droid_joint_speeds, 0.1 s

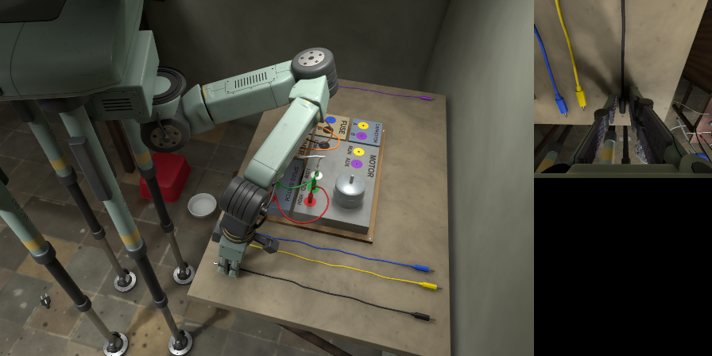R joints -9 104 85 133 66 81 -104, 361 -284 22, -16 6 -98, -32 -95 0, 20. Torso joints 603. Base. Camera 405 -749 845, 5 65 -76, 100 -8 0

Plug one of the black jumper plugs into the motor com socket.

[-0.02, -0.01, 0.01, 0.01, 0.03, -0.03, 0.01, 1.00, 0.000, 0.000, 0.000, 0.00]
